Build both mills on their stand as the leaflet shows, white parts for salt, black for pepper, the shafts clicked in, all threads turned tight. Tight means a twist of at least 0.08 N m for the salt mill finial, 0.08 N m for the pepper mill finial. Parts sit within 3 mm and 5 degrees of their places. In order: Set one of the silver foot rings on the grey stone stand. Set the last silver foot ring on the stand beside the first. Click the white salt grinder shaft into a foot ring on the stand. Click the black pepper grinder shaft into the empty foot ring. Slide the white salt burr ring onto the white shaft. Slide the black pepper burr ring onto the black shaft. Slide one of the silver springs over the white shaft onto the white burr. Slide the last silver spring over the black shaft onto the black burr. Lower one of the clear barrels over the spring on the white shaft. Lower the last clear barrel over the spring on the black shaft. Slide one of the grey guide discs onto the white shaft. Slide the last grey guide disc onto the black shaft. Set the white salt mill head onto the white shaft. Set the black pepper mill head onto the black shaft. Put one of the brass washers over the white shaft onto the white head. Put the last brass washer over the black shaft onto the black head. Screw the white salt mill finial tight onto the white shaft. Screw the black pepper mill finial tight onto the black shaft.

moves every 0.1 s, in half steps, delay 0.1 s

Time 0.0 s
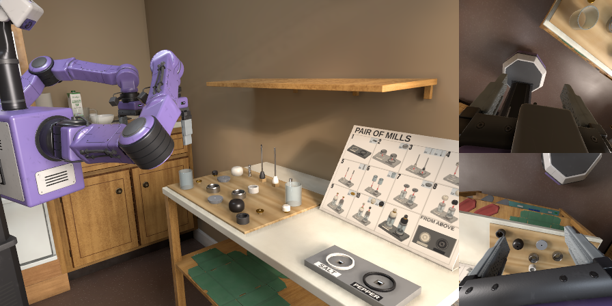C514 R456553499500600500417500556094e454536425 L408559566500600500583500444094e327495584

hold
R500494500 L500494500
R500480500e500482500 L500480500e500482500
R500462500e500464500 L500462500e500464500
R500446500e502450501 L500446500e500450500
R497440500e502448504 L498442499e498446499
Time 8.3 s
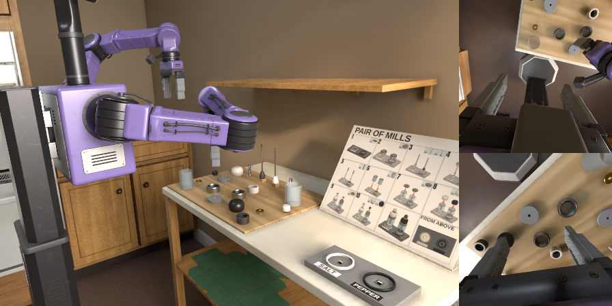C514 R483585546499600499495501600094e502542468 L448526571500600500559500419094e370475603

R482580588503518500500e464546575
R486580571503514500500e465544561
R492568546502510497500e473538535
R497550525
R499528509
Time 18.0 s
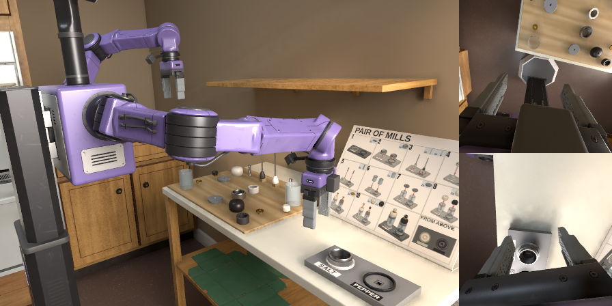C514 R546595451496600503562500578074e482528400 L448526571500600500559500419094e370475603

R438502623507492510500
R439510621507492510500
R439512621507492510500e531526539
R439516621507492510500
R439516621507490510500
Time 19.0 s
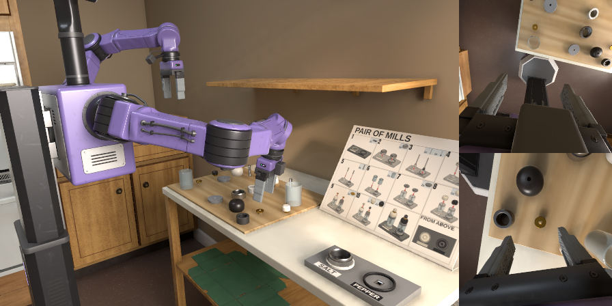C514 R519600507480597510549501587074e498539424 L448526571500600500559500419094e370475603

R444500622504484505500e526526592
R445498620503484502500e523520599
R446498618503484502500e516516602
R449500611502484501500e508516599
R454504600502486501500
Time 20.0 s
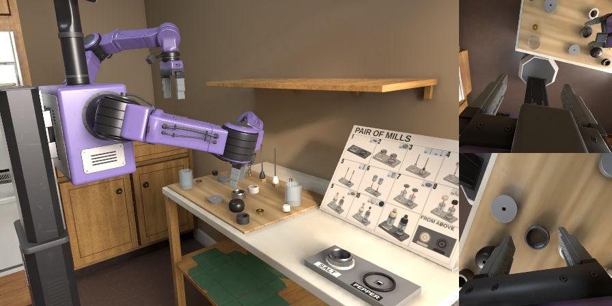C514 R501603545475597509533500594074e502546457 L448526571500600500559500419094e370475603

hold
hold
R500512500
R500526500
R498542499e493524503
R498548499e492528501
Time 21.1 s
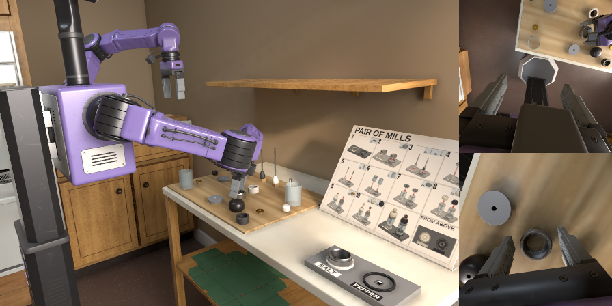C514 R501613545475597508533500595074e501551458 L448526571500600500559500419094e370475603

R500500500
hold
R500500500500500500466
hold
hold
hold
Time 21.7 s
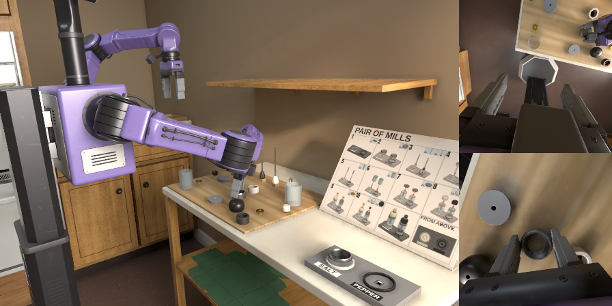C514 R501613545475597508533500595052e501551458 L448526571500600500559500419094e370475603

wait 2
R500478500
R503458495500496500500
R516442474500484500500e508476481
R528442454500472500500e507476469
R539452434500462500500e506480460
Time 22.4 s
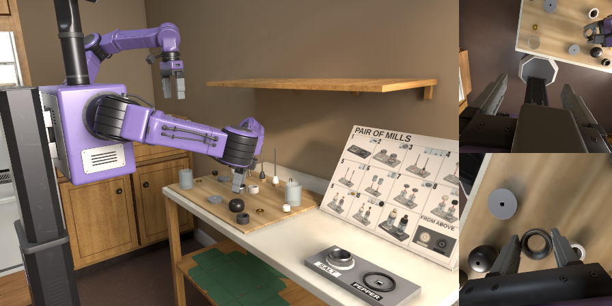C514 R504605541475597507525500597052e502547455 L448526571500600500559500419094e370475603

R545466426499456502500e504482459
R547480423499454502500e502490460
R548486421499454502500
R548492419500454500500
R546492417500454500500
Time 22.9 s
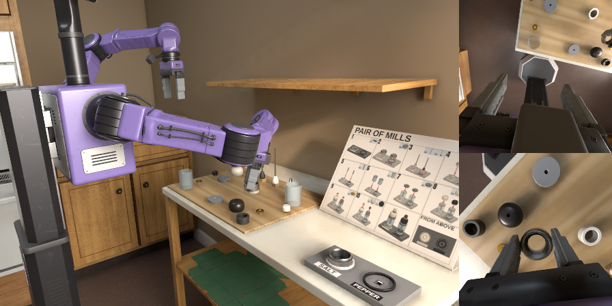C514 R514599523474596498489500599052e503544445 L448526571500600500559500419094e370475603

R546496415499454502500e494496457
R547498413497454500500e493498458
R549502410497456500500e491500457
R547502409498456499500e489498453
R546502403500456500500
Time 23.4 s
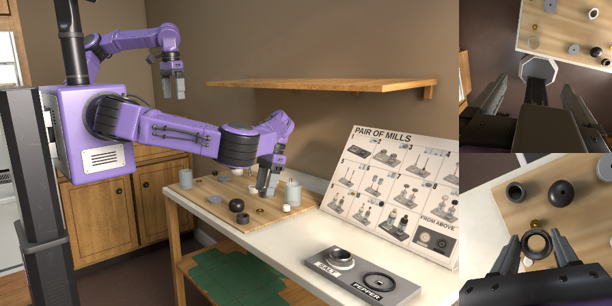C514 R526599501477596487452500587052e501543435 L448526571500600500559500419094e370475603

R547502399500454500500
R548502390499454502500
R550500384498456499500e480492445
R551498379498458499500e475492441
R549498378498458499500e473490442
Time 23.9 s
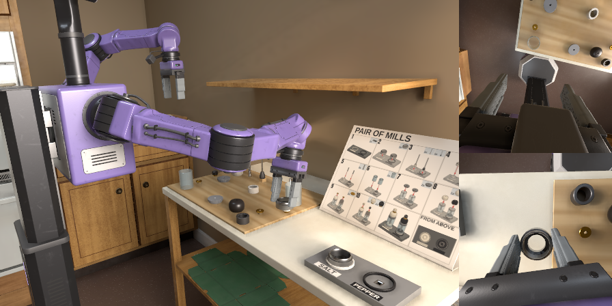C514 R538599475482596480424500565052e496541421 L448526571500600500559500419094e370475603

R549496378500460500500e472482443
R550494376500462500500e472482449
R552490378498464499500
R554492379498466499500
R555492380500466497500
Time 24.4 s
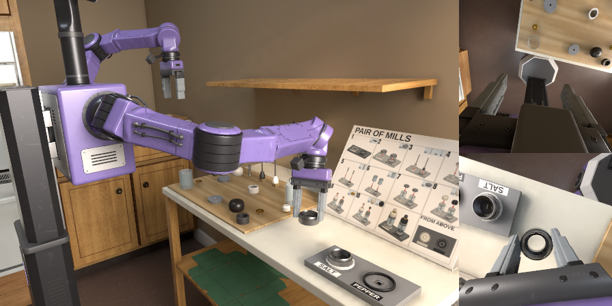C514 R548598449488596476409500543052e490536410 L448526571500600500559500419094e370475603

R557492381501464498500
R559494382501464498500
R560498383500464500500
R562504385501464498500
R562512387501462498500e497508500
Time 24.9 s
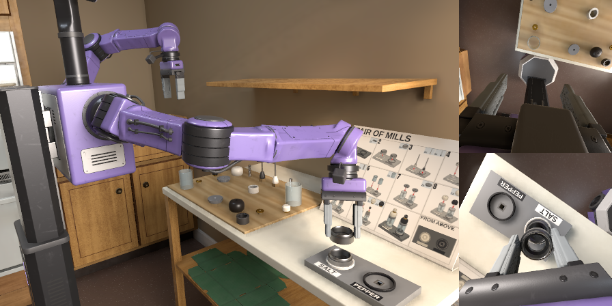C514 R563598419496597474401499513052e487533405 L448526571500600500559500419094e370475603

R558526397500464497500
R551538414500468497500
R535542444500478497500
R520540472
R506526492498496499500
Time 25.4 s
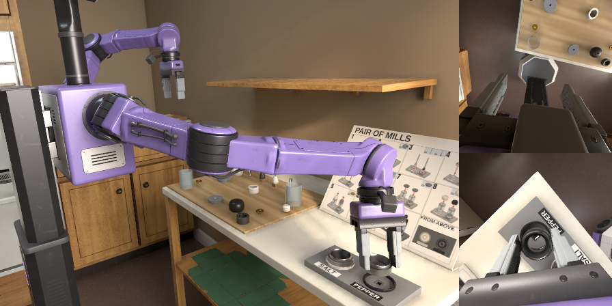C514 R572606404501597474400500494052e489537408 L448526571500600500559500419094e370475603

hold
hold
hold
hold
R502508501
R502518501
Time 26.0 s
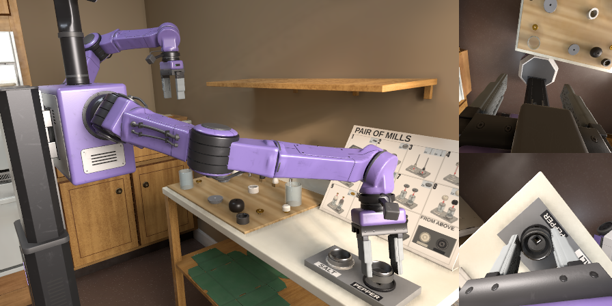C514 R572607404501597474400500494052e489538409 L448526571500600500559500419094e370475603

R502520501
R500516500
R500508503
R499506504
R500504503
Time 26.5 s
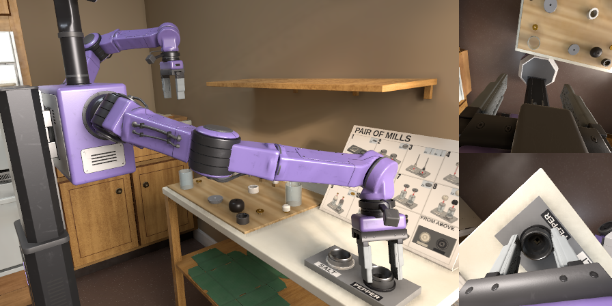C514 R572610404501597474400500494052e490539410 L448526571500600500559500419094e370475603

R500502500
R500502500
R500502500
hold
hold
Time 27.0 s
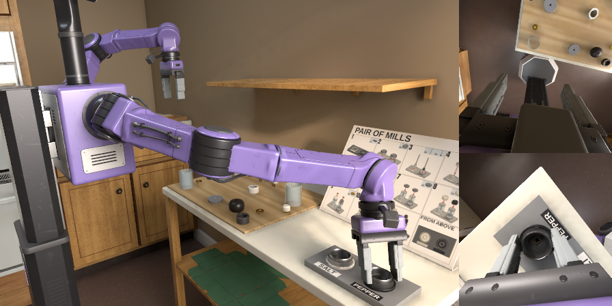C514 R572611404502596474400500494052e490539410 L448526571500600500559500419094e370475603

R500502500500500500514
hold
hold
R500500500
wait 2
R500480503
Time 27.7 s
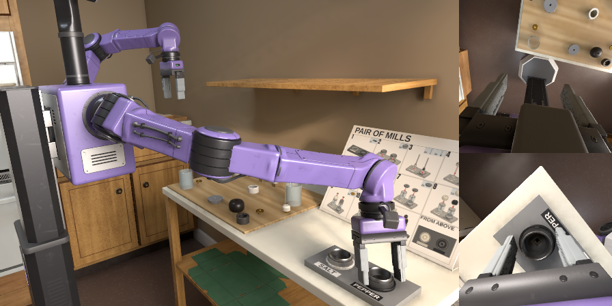C514 R572611404502596474400500494066e490539410 L448526571500600500559500419094e370475603

R499460512500498500500
R496448541500490500500
R489450575497480500500
R482462602496468499500
R477478616496462499500e493500493
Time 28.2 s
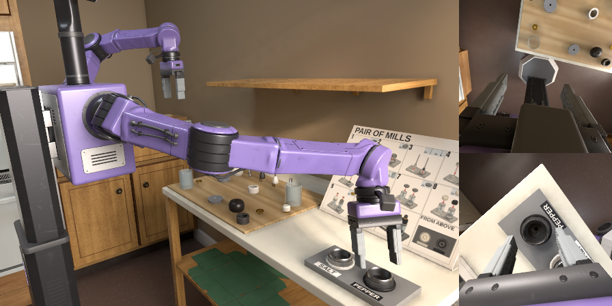C514 R571602413504596473401500486066e489535407 L448526571500600500559500419094e370475603

R473490615496458499500
R469498610496456499500
R466500603496456499500
R465500598498456499500
R463502594498456499500
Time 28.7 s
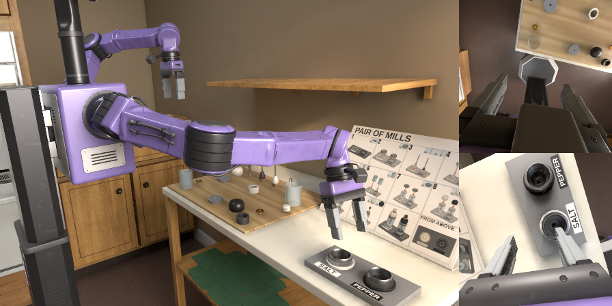C514 R565600438515595472412500453066e488536407 L448526571500600500559500419094e370475603

R464504589498454499500
R462506588498454499500
R462506586497456498500
R461506583497456498500e504514508
R461506580497456498500e506518512
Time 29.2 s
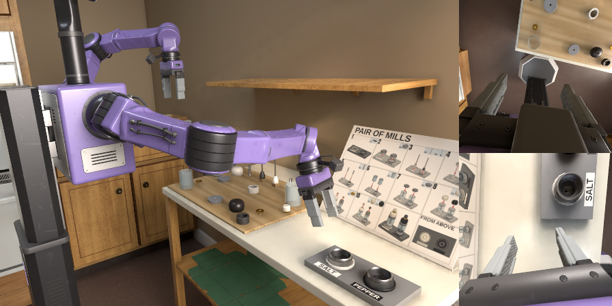C514 R556601459526594477434500425066e489537408 L448526571500600500559500419094e370475603

R461504580500456497500e506516512
R460504582500456497500e506514512
R458504580500456497500e507516515
R457504582500456497500
R458504583500456497500
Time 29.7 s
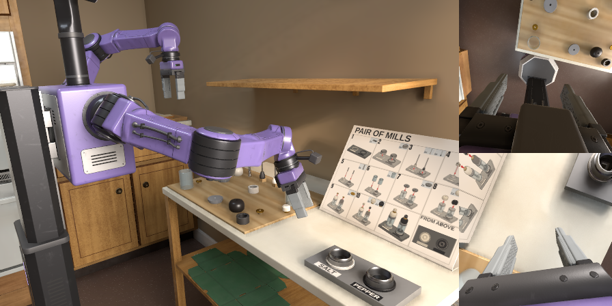C514 R547602478534593487464500407066e490541411 L448526571500600500559500419094e370475603

R458502588501456496500
R457502589499456494500
R456500594499456494500e513530536
R455498603501456496500
R458496612501456496500
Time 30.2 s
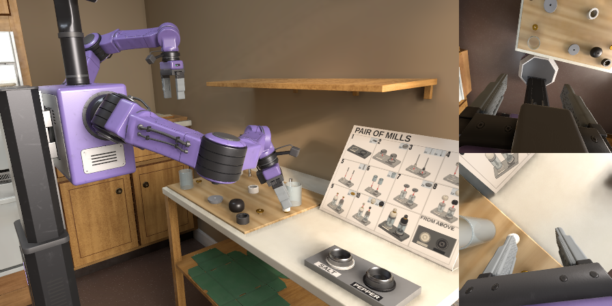C514 R537603498540592499499500400066e494546419 L448526571500600500559500419094e370475603

R462494620502460494500e521534571
R467490626502464494500e520536583
R476488628502474494500e518534596
R485484629502482494500e516528606
R498480628503492492500e511518616
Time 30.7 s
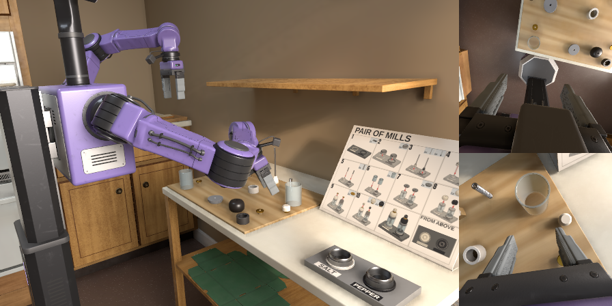C514 R529601527542590511527499404066e498554440 L448526571500600500559500419094e370475603

R511476627505502493500e505510621
R523476624505512493500e498500631
R531476620502518494500e489492637
R538478610502524494500e481482634
R538478595502526494500e474476624
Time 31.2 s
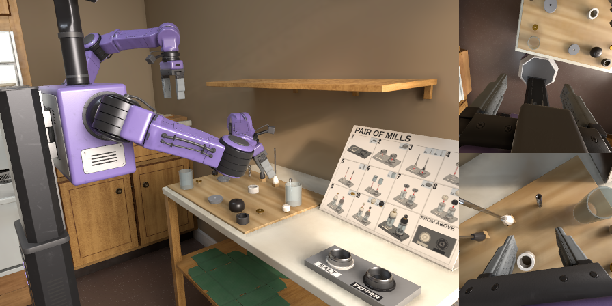C514 R533596555547588510522499402066e497554470 L448526571500600500559500419094e370475603

R534486570502524497500
R525490547502518497500
R515496523502512497500
hold
hold
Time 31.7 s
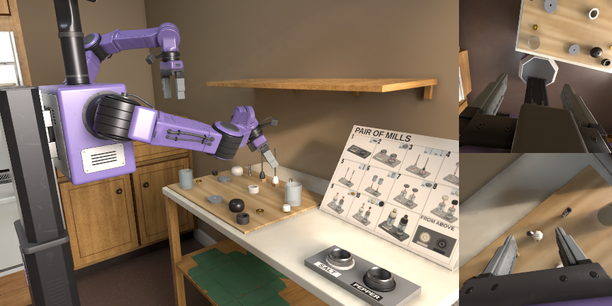C514 R539593569550587503507499400066e493549485 L448526571500600500559500419094e370475603

hold
hold
hold
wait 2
R503502500
hold
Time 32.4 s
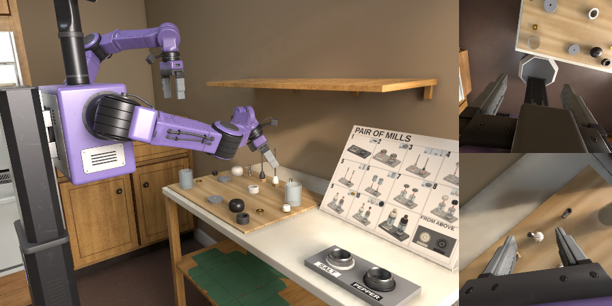C514 R539593569550586503507500400066e493549485 L448526571500600500559500419094e370475603

hold
hold
R498512499500500500460
R498524499500500500460
R500540497500500500464
R501546498e493520500
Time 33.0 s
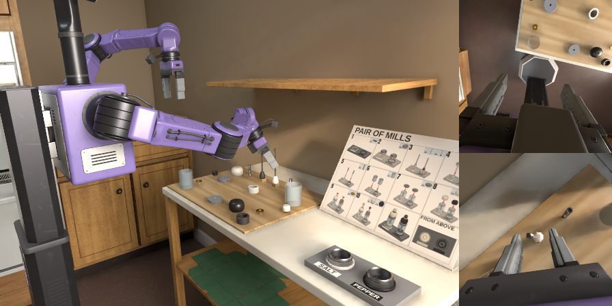C514 R540597568550586503507500400025e493550485 L448526571500600500559500419094e370475603

R500542497
R500530500
R500516500
hold
hold
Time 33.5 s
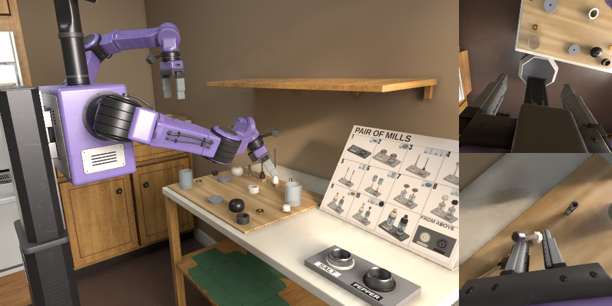C514 R540604568550586503507500400025e492553485 L448526571500600500559500419094e370475603

hold
R498498499500500500475
hold
hold
R500500500
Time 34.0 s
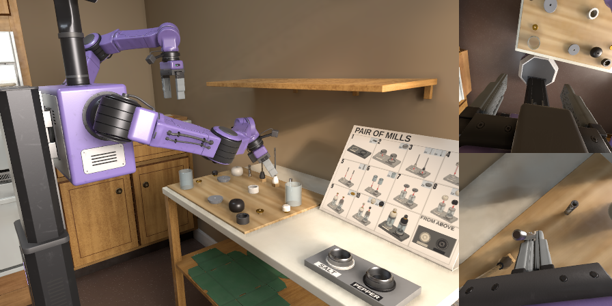C514 R539604568550586503507500400004e492553485 L448526571500600500559500419094e370475603

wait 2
R500480500
R501460498
R504436481500496503500e517488475
R506424457500494503500e527488451
R512424428500490503500e535492422
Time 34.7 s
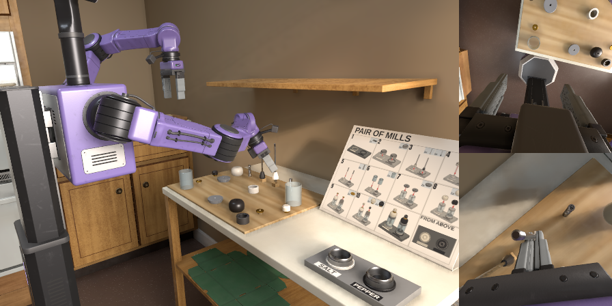C514 R540596566550587504508500400004e495551480 L448526571500600500559500419094e370475603

R517432407498488503500e536488403
R521446390497486505500e531492390
R522454386498484506500e523492384
R521462383498484506500e515488381
R521468380498486506500e507484383
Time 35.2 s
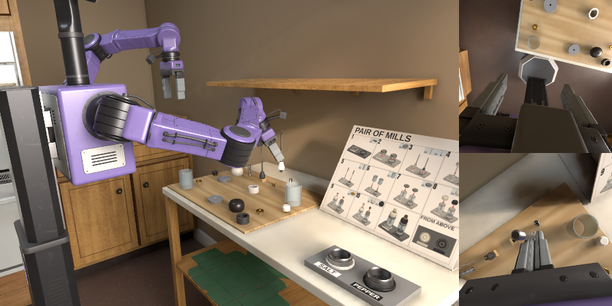C514 R544582544546588510519501402004e501549455 L448526571500600500559500419094e370475603

R520476377497488505500e497486386
R522480376498488506500e491472384
R522486376498490506500e484460384
R522492376498490506500
R520500375498494506500
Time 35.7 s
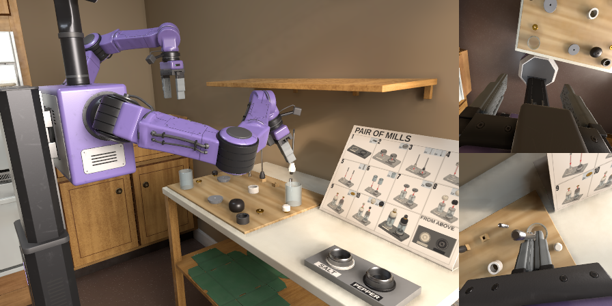C514 R549577516542590513528500404004e499542428 L448526571500600500559500419094e370475603

R520506375
R519510376498502503500
R517514375499504502500
R514516376500508500500
R513520374500510497500
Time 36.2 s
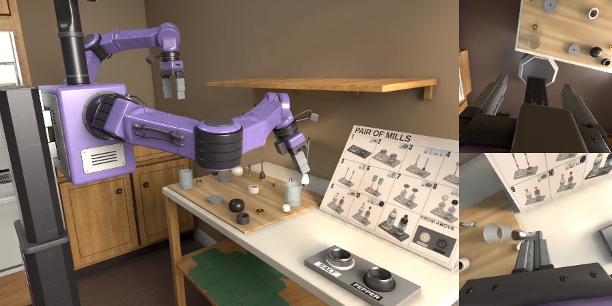C514 R553579488540591512529500404004e488532406 L448526571500600500559500419094e370475603

R512520376500512497500
R512522376501512496500
R510522375501514496500
R509524376501514496500
R507524375500514493500
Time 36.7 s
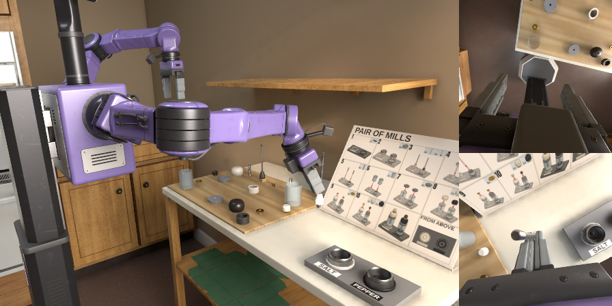C514 R556584459544590509519500402004e473521393 L448526571500600500559500419094e370475603

R508526378500514493500
R507528383500514493500
R506532391500514493500
R504538417501510496500
R501542447500506497500
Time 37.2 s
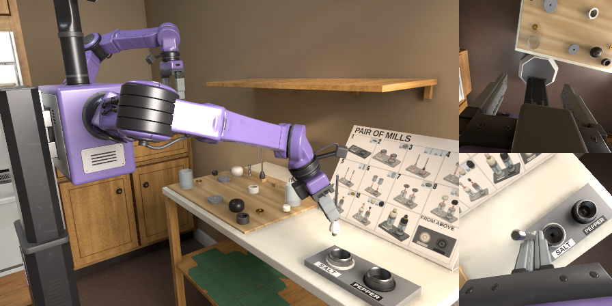C514 R557591432549587504509500400004e463515388 L448526571500600500559500419094e370475603

R500542476
R500538493
R500524500
hold
hold
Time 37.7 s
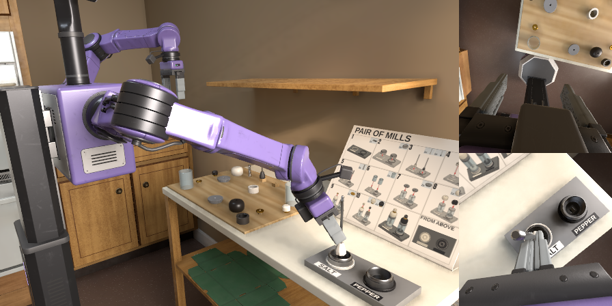C514 R558599427550587503507500400004e464516388 L448526571500600500559500419094e370475603

hold
hold
R500506500
R498512499
R498520499
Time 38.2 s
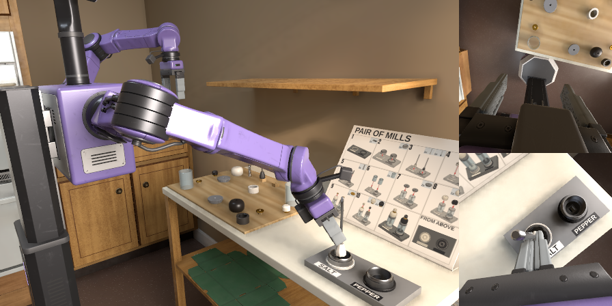C514 R558600427550587503507500400004e465516388 L448526571500600500559500419094e370475603

R500520500
R500514500
hold
hold
hold
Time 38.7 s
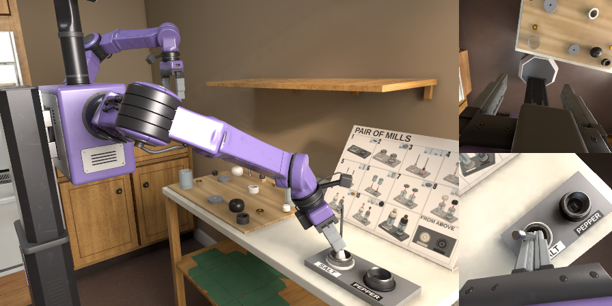C514 R557603427550587503507500400004e465517388 L448526571500600500559500419094e370475603

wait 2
R500504500
R500510500
R500516500
R500518500
R500520500
R500526500
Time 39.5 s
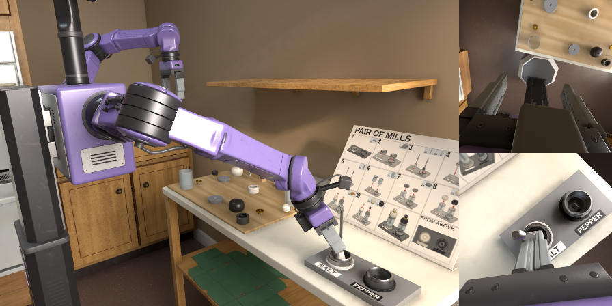C514 R557605427551586503507500400004e466517389 L447526571500600500559500419094e370475603

R501526498500500503500
R501526498
hold
hold
hold
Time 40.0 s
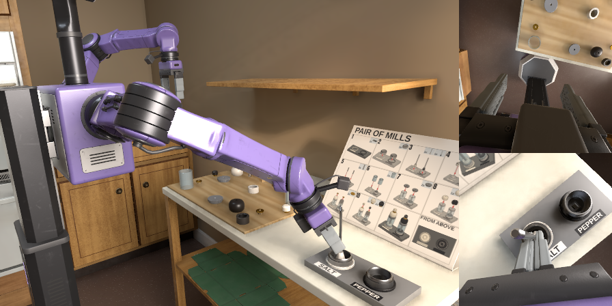C514 R557605427552586503507500400004e466517389 L447526571500600500559499419094e370475603

R501514498
R501506498
R501500498
R500494500e500492503
hold
hold
